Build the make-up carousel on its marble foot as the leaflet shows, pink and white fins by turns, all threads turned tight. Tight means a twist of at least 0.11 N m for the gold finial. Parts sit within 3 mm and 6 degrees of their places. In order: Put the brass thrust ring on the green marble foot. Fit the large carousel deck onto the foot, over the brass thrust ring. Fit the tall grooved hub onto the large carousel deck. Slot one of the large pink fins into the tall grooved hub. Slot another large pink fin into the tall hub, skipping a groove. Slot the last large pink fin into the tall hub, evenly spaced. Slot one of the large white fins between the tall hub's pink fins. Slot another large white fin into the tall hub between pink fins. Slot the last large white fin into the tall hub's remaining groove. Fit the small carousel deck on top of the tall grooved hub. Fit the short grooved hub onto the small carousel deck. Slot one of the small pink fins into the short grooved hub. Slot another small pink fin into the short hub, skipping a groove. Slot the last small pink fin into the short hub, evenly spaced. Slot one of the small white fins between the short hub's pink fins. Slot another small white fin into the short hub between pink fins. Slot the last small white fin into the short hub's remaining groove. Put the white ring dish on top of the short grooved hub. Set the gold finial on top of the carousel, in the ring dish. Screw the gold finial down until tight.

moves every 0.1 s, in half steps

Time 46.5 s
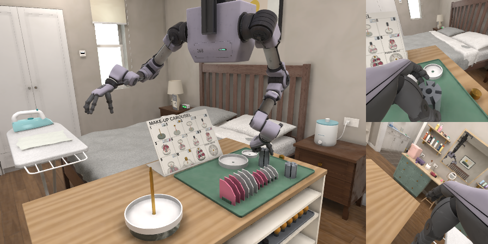C515 R398566547490598484435481427096t515488623i526605624m505606625r484606622l460602603e448526649 L602629558540586531561500421074t515498624i525409625m505409626r489460566l473462559e622538577

hold
hold
Lt500497500i500502500m500502500
Lt500493500i499506500m500505500
Lt500490500i499509500m500508500
Lt500489500i499510500m500510500
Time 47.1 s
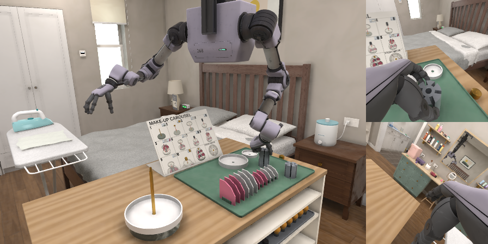C515 R398566547490598484435481427096t515488623i526605624m505606625r484606622l460602603e448526649 L602629558540587530561500421059t515490624i524416625m505415626r489460566l473462559e622538577

Lt500489500i499510500m500511500
Lt500502500i500505500m500505500
Lt500499500i500501500m500501499
Lt501491500i500502500m500503499r500500499l500500499
Lt501482498i500505499m500506498r500500497l500500497
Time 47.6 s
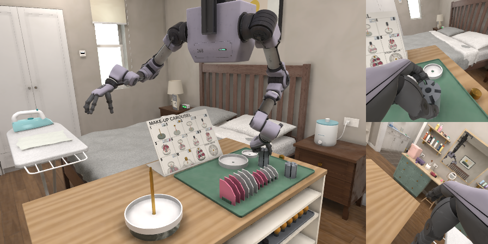C515 R398566547490598484435481427096t515488623i526605624m505606625r484606622l460602603e448526649 L602629558540587530561500421051t515486625i523421625m505420625r489460565l473462558e622538577

Lt501481497i500507499m500508498
L500498500t501482497i499509499m500510498r500500497l500500498
L502486499i499510499r500500497l500500498
L501468497l500500498
L498450495r500500497l500500498
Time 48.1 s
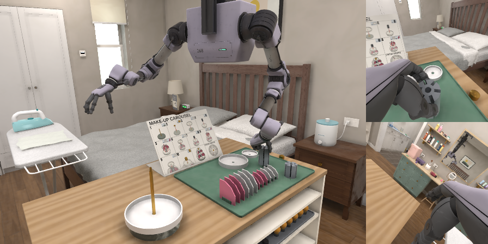C515 R398566547490598484435481427096t515488623i526605624m505606625r484606622l460602603e448526649 L602625558540587530561500421049t515485624i523422625m505420625r489460560l473462554e623537578

L492438486500498500500
L476426467500490500500r500499497l500499498
L462420445500478500500
L445418424500468500500
L436424413500462500500r500499499l500499499
